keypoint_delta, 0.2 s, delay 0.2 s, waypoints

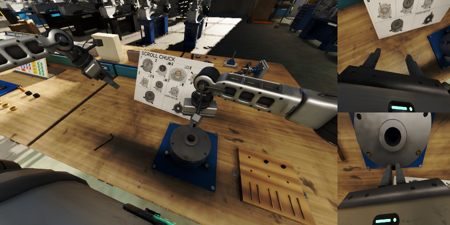R 109 382 289, 0 100 0, -99 0 13, 12. L -256 284 459, 42 86 28, 56 0 -83, 70. Base. Head 19 47. Camera 493, 0 73 68, 100 0 0

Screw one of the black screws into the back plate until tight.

R500502501487501495512501500 L500500501499499497500500498 B500500500 E500499
